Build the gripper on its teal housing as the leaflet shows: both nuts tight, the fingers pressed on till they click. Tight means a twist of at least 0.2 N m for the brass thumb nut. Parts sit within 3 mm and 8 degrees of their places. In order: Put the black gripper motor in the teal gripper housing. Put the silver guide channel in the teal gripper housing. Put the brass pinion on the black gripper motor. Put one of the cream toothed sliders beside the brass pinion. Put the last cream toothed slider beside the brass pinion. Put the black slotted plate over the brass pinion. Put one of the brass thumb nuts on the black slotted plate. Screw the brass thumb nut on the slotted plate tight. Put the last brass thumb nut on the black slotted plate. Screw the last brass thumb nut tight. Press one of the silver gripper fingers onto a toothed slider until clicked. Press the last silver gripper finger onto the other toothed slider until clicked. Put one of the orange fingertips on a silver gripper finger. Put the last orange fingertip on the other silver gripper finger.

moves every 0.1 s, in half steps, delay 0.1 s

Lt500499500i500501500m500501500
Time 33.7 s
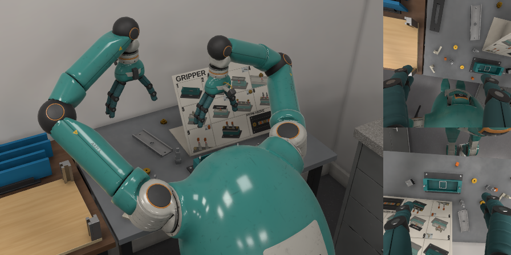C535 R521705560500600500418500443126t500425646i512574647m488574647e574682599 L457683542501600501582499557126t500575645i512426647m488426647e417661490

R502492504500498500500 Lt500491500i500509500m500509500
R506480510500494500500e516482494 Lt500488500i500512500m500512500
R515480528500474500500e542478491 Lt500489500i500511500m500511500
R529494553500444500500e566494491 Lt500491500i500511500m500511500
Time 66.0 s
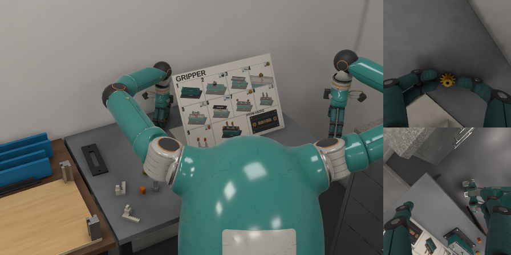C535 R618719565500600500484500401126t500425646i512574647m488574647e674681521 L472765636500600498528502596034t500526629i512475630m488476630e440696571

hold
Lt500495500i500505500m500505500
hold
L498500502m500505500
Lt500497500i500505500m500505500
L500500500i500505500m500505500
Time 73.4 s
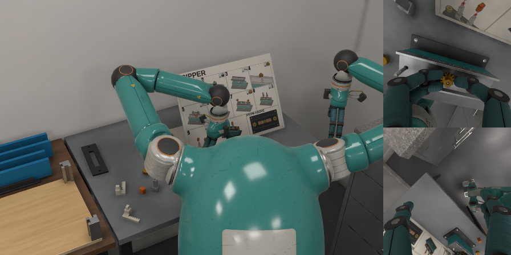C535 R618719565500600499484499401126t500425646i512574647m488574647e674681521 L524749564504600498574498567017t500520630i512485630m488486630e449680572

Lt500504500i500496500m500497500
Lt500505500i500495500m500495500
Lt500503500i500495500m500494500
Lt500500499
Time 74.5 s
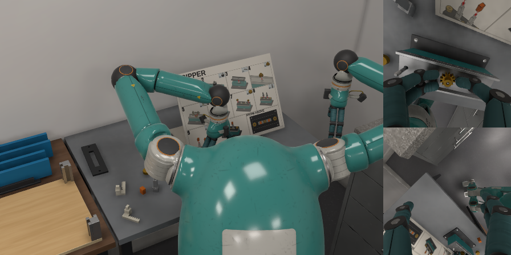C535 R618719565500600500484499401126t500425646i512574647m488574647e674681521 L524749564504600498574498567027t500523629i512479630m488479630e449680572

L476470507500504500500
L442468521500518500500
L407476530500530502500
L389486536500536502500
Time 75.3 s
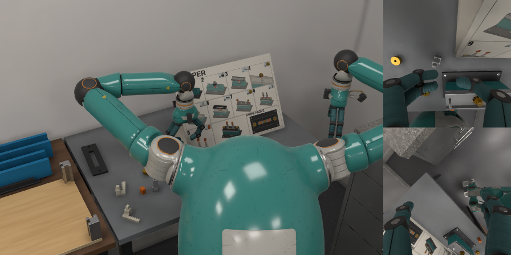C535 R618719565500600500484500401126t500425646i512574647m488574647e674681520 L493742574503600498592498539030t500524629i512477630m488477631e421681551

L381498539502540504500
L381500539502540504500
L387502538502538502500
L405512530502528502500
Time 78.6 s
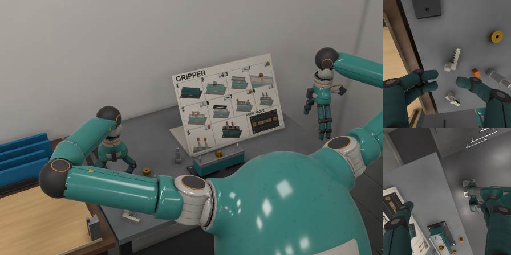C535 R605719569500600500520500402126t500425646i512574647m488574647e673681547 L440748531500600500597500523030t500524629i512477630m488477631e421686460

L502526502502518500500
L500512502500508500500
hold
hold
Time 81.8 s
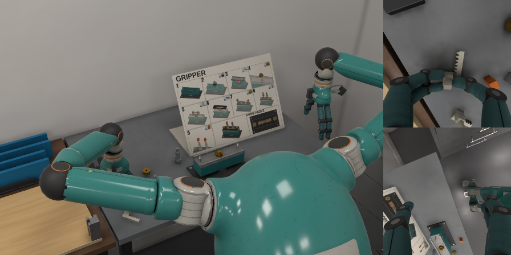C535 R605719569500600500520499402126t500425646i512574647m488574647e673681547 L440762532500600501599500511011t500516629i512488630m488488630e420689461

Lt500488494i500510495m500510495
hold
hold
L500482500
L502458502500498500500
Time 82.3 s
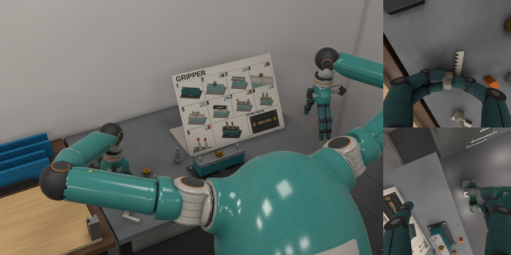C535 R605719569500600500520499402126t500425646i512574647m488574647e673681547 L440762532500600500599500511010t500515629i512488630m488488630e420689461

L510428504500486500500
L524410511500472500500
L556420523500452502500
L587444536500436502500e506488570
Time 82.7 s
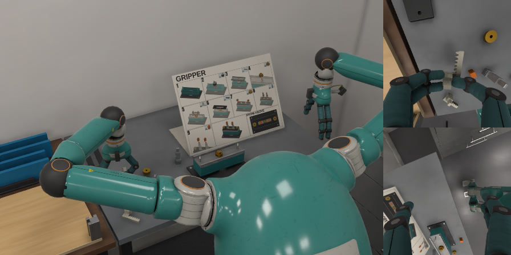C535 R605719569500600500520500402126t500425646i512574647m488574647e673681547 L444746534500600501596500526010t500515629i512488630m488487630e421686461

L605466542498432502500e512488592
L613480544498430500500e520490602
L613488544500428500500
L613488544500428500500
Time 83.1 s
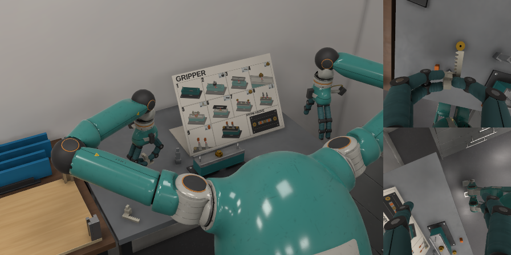C535 R605719569500600499520499402126t500425646i512574647m488574647e673681548 L467739543499600500571501571010t500515629i512488630m488488630e423684480

L613486544500428500500
L613486544500428500500e560478601
L613488544500430500500
L613488544500430500500
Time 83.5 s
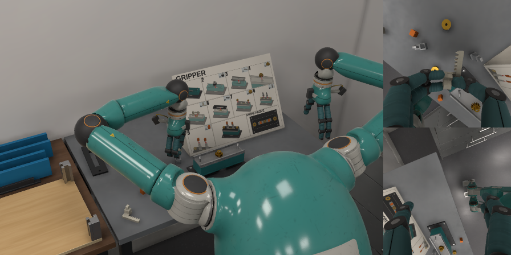C535 R605719569500600500520500402126t500425646i512574647m488574647e673681548 L492736553499600498525502597010t500515629i512488630m488488630e434681503

L611488544498428500500
L611488544500428498500
L611498542500430498500e589480562
L603510540500438500500
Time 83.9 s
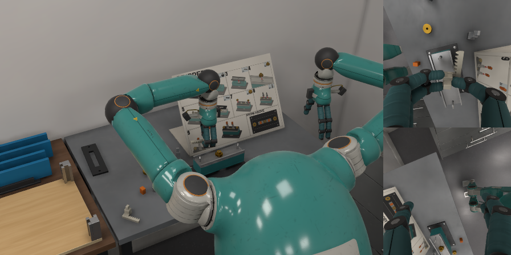C535 R605719569500600499520499402126t500425646i512574647m488574647e673681548 L517734562500600497472503596010t500515629i512488630m488488630e452677522

L575532530502462500500
L546548517502486498500
L518540508
L504522502
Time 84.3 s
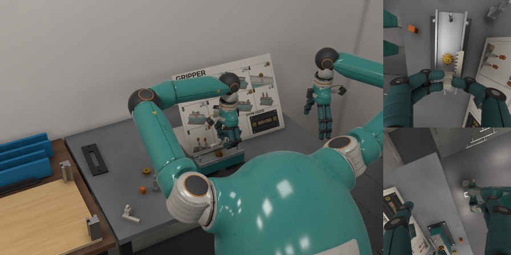C535 R605719569500600500520499402126t500425646i512574647m488574647e673681547 L531741568501600496450504587010t500515629i512488630m488488630e467678531

hold
hold
L500500500
hold
Lt500489494i500511494m500511494
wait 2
L500502498
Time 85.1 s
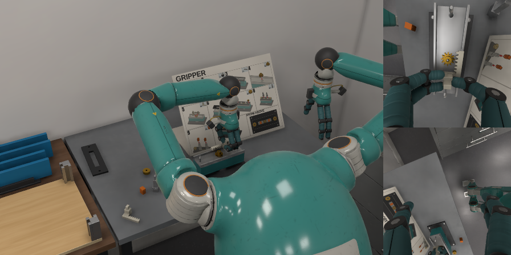C535 R605719569500600500520499402126t500425646i512574647m488574647e673681547 L531743568502600497450503587010t500515629i512488630m488488630e467680532

L500504498498500500500
L502508498
L502510498
L500512498
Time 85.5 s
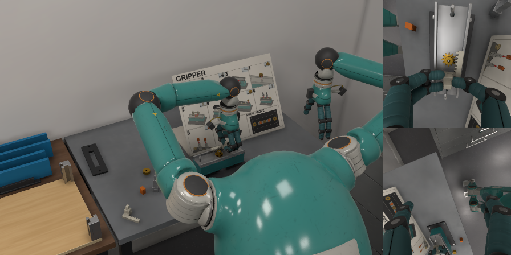C535 R605719569500600500520499402126t500425646i512574647m488574647e673681547 L532744568502600496450504587010t500515629i512488630m488488630e467680532

L500512500
L500512500
L500510500
L500508500
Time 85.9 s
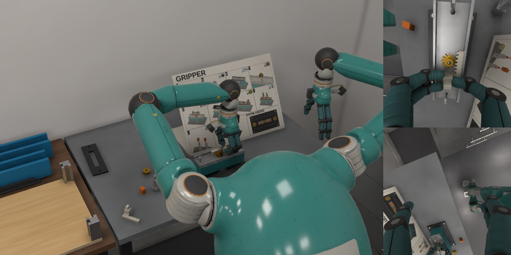C535 R605719569500600500520499402126t500425646i512574647m488574647e673681547 L532747567502600496450504587010t500515629i512488630m488488630e467681532

hold
L500500500
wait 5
Lt500493497i500508496m500507496
Lt500498499i500502499m500502499
Lt500501500i500499500m500499500
Lt500503500i500497500m500497500
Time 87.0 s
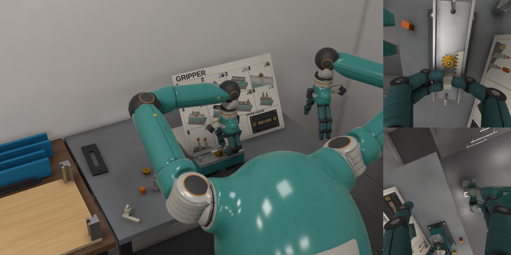C535 R605719569500600500520500402126t500425646i512574647m488574647e673681547 L532747567502600496450504587011t500515629i512488630m488488630e467682533

Lt500504500i500496500m500496500
Lt500505500i500494500m500494500
Lt500505500i500494500m500494500
Lt500503500
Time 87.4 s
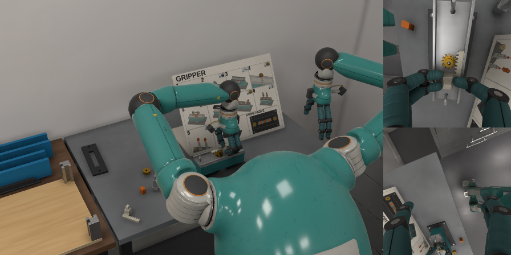C535 R605719569500600500520499402126t500425646i512574647m488574647e673681547 L532747568502600496450504587019t500519629i512484631m488484631e467682533

hold
hold
hold
hold
L498482500t500502500i500498500m500498500
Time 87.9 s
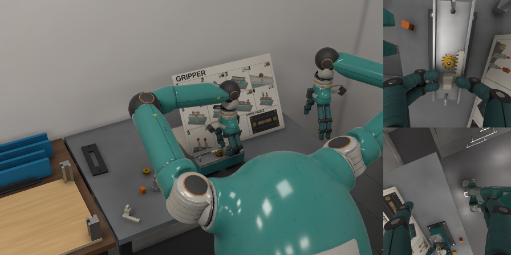C535 R605719569500600500520499402126t500425646i512574647m488574647e673681547 L532747567502600496450504587026t500522629i512479631m488479631e467682533

L492464496500502502500
L470450479500510502500i500498500m500498500
L445448459500518500500
L423466444500526498500
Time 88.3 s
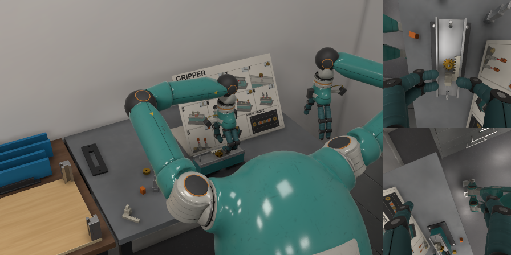C535 R605719569500600499520499402126t500425646i512574647m488574647e673681547 L527739564501600496455503589029t500524629i512478631m488478631e464678530

L411490436500530500500
L407504432500532500500
L407506432500532500500
L407508432500532500500e424506410
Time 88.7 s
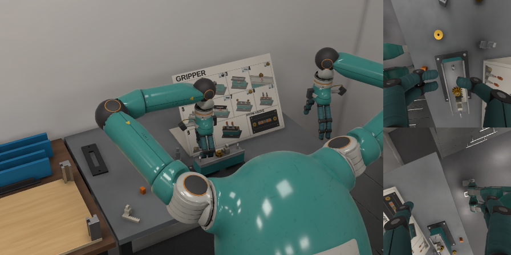C535 R605719569500600499520499402126t500425646i512574647m488574647e673681547 L508737550501600498476502597030t500524629i512477631m488477631e446677516

L407508432500532500500e432506402
L407508432500530500500e436510393
L407508432500530502500e446510387
L407508432500532502500e457510379
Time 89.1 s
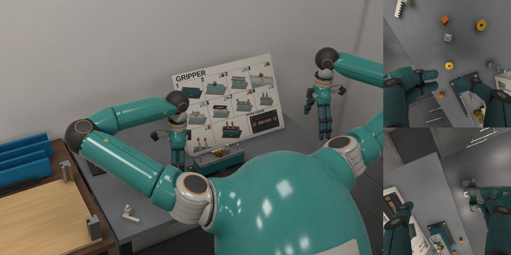C535 R605719569500600500520500402126t500425646i512574647m488574647e673680547 L487738535500600499500501600030t500524629i512477631m488477631e430679494

L407508432498532500500e467510371
L407508432498532500500
L409510432500532500500
L411520436500530500500
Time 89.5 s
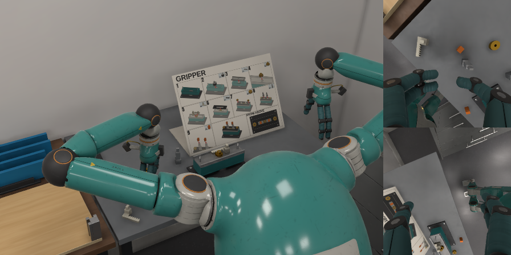C535 R605719569500600499520500402126t500425646i512574647m488574647e673680547 L467740520500600499524501597030t500524629i512477631m488477631e422682466

L419534440500528500500
L443548457500518500500
L467552475
L484538490
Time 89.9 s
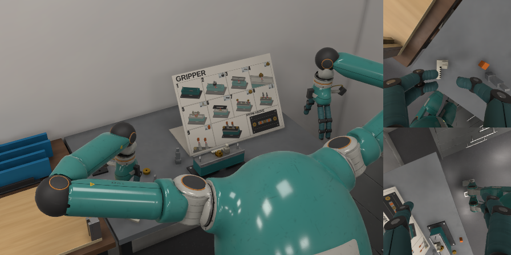C535 R605719569500600500520500402126t500425646i512574647m488574647e673680547 L452749509500600500539500592030t500524629i512477631m488477631e425682441

L496520498
L500508500
hold
hold
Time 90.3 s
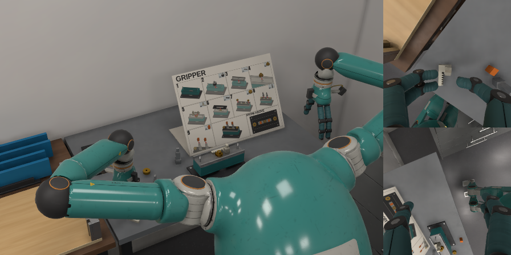C535 R605719569500600500520500402126t500425646i512574647m488574647e673681547 L451753508500600499539501592030t500524629i512477631m488477631e425682440

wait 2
L500514502
L500530502502500500500
L500540502
L500540500
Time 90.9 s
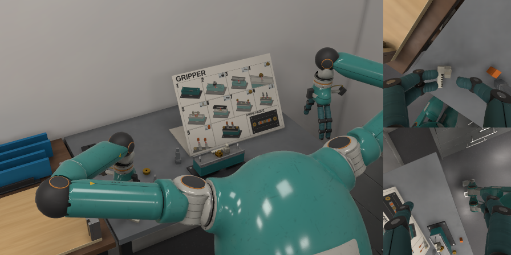C535 R605719569500600500520500402126t500425646i512574647m488574647e673681547 L451756509500600500539500592030t500524629i512477631m488477631e425683441

L500530500
L500516500
hold
hold
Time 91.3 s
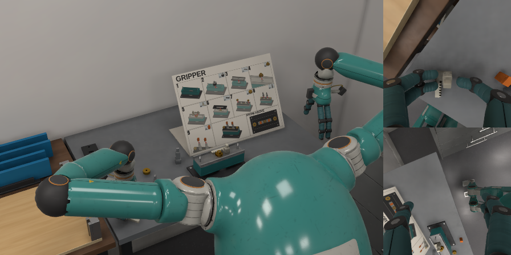C535 R605719569500600500520499402126t500425646i512574647m488574647e673681547 L451763509500600500539500592030t500524629i512477631m488477631e424683442

hold
L498500500t500494500i500505500m500505500
L496500502
Li500505500m500505500
L500500500t500497500i500505500m500505500
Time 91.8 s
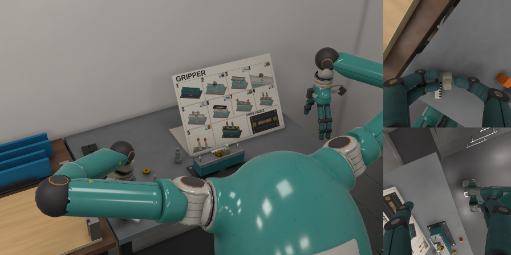C535 R605719569500600500520500402126t500425646i512574647m488574647e673681547 L450763509500600500539500592022t500520629i512481631m488481631e424683442

Li500505500m500505500
Lt500498500i500505500m500505500
Lt500497500i500505500m500505500
Lt500496500i500505500m500505500
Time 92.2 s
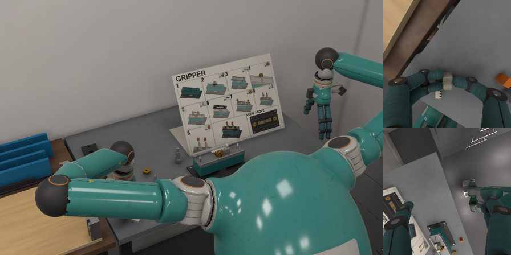C535 R605719569500600500520499402126t500425646i512574647m488574647e673681547 L450763509500600500539500592014t500518629i512486631m488486631e424683442

Lt500501500i500503500m500500499
Lt500497498i500503498m500503498
Lt500492494i500507495m500507495
Lt500489493i500508494m500509495
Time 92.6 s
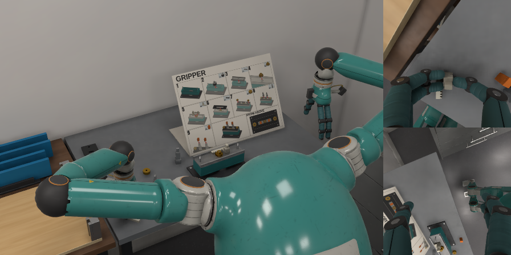C535 R605719569500600500520499402126t500425646i512574647m488574647e673681547 L450763509500600500539500592012t500517629i512488631m488487630e424683442

Lt500492496i500506497m500506497
Lt500491496i500507496m500507497
hold
Li500508496
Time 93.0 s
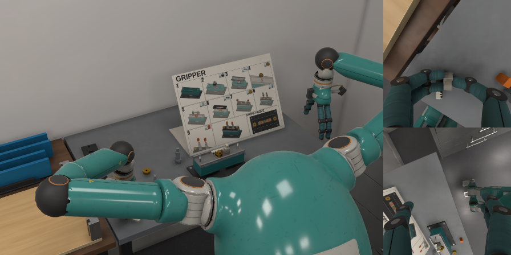C535 R605719569500600500520499402126t500425646i512574647m488574647e673681547 L450763509500600500539500592011t500516629i512488630m488488630e424683442

Lm500508497
hold
Lt500491495m500508496
Lt500490495i500509495
L500496500m500509496
L500482500
L500462502
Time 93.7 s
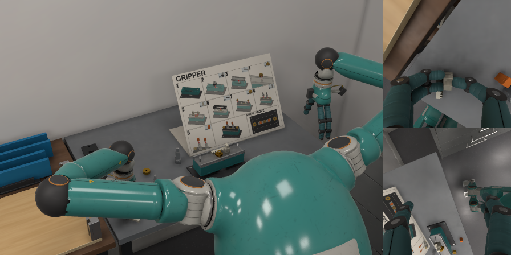C535 R605719569500600500520499402126t500425646i512574647m488574647e673681547 L451762509500600500539500592010t500516629i512488630m488488630e424683442

L508432506500494500500t500489494i500510495m500509495
L520410516500484500500
L547418537498474500500t500488493i500510494m500510494
L575440558498468500500m500510495
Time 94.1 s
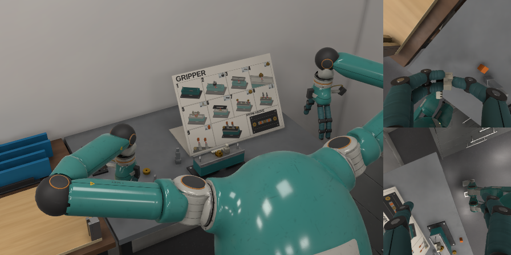C535 R605719569500600500520500402126t500425646i512574647m488574647e673681547 L454746511500600501531499595010t500516629i512488631m488488630e425682442

L588464570498464502500e487496636
L594480574498464502500e501490646
L596484574500464500500e519486644
L596486572500462500500
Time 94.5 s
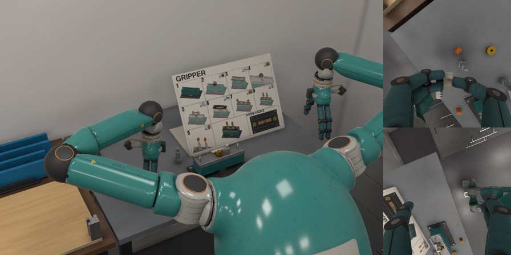C535 R605719569500600500520499402126t500425646i512574647m488574647e673681547 L473739527499600499506501600010t500516629i512488631m488488630e422681469

L596484572498462500500
L596484572498462500500
L596484574500464500500e566482609
L594488574502464500500e574480598
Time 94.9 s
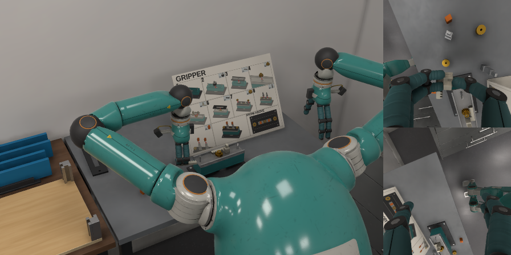C535 R605719569500600500520499402126t500425646i512574647m488574647e673681547 L494735542499600497477503597010t500516629i512488631m488488630e432679499

L592496572500464500500
L587510566500466498500
L565532549500480498500
L539546529
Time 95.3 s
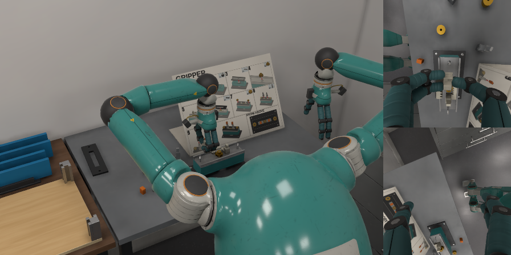C535 R605719569500600500520500402126t500425646i512574647m488574647e673681547 L514736557500600496454503589010t500516629i512488631m488488630e449677519

L518538512
L504520504502500500500
L500508500
hold
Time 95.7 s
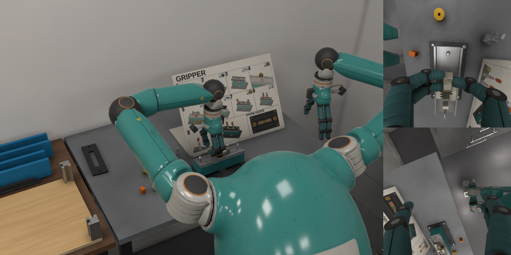C535 R605719569500600500520500402126t500425646i512574647m488574647e673681547 L517742560500600496453503588010t500516629i512488631m488488630e454680524

hold
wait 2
L500502500500500498500
L502506498500500496500
L502508496500500496500
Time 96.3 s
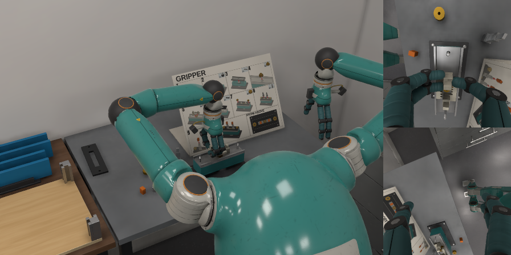C535 R605719569500600500520499402126t500425646i512574647m488574647e673681547 L518743560501600496453504588010t500516629i512488631m488488630e453681524

L500508498
L500510500
L500510500
L500510500
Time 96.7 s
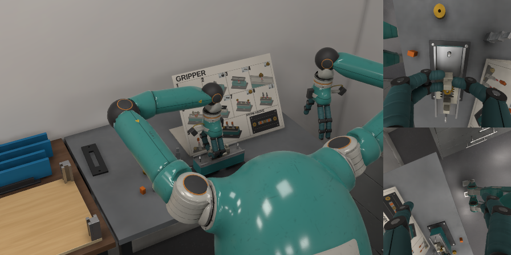C535 R605719569500600500520499402126t500425646i512574647m488574647e673681547 L518745560502600497453504588010t500516629i512488631m488488630e452682524

L500508500
L500508500
L500508500
L500508500
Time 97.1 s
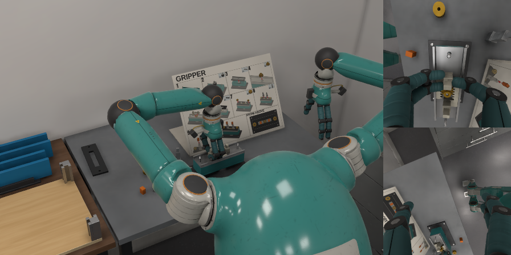C535 R605719569500600500520500402126t500425646i512574647m488574647e673681547 L518747560502600496453504588010t500516629i512488631m488488630e452683524

L500500500
hold
hold
Lt500489494i500511493
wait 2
Lt500490495i500510494m500509495
Lt500495498i500505498m500504498
Lt500501500i500499500m500500501
Lt500502500i500498500m500498500
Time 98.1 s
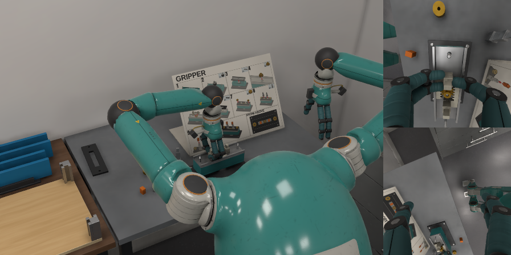C535 R605719569500600500520500402126t500425646i512574647m488574647e673681547 L518747560502600497453504588011t500516629i512488631m488488630e452683524

Lt500503500i500497500m500497500
Lt500504500i500496500m500496500
Lt500507501i500492500m500492500
Lt500504500
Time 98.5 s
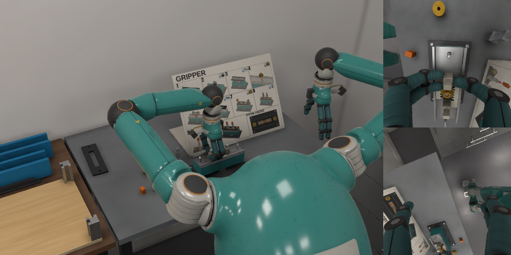C535 R605719569500600500520499402126t500425646i512574647m488574647e673681547 L518747560502600497453504588018t500520629i512485631m488485631e452683524

Lt500501500i500495500m500495500
hold
hold
hold
L498482500t500505501i500495500m500495500
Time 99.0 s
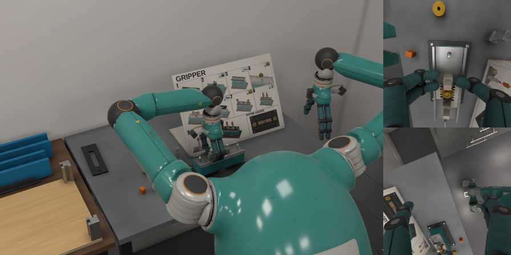C535 R605719569500600500520499402126t500425646i512574647m488574647e673681547 L518747560502600496453504588026t500522629i512479631m488479631e452683524

L492464502500498500500t500513502i500487502m500487502
L462452505500484500500t500514504i500486504m500486504
L428452510502470500500t500510504
L402474514502458500500
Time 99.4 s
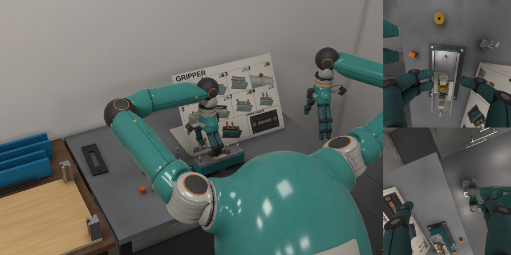C535 R605719569500600499520500402126t500425646i512574647m488574647e673681547 L512739561502600497446504584049t500534632i512468634m488467634e450680522

L390498518500452502500
L384512519500450502500
L384516517502450502500t500500499
L384518517502450502500t500501500e463506451
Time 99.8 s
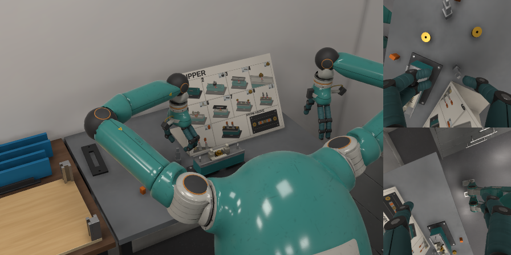C535 R605719569500600499520499402126t500425646i512574647m488574647e673681547 L488739564503600499420503559054t500536634i512465635m488464635e439681510

L386518517500452504500
L386516517500452504500
L386516517502450502500
L384516517502450502500
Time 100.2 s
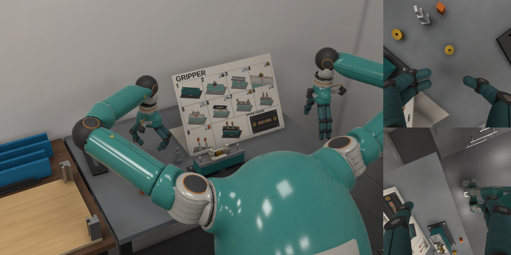C535 R605719569500600500520500402126t500425646i512574647m488574647e673681547 L462742568502600500403502526055t500537634i512465635m488464635e432683501

L384516517500450504500
L386516517500450504500t500499500
L386516517500452504500
L388518518500452504500e504512512
